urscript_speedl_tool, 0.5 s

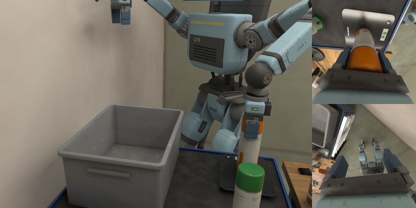R -154 56 1236, 0 100 0, -50 0 87, 94. L 303 361 774, 0 100 0, 31 0 95, 65. Camera 546, 0 34 94, 100 -1 0

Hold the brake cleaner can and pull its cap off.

speedl(in_tool([-0.012, -0.013, 0.011, 0.01, 0.03, -0.06]), a=5) # right
rq_move(0) # right
speedl(in_tool([-0.008, 0.017, -0.002, -0.03, 0.04, -0.05]), a=5) # left
rq_move(94) # left
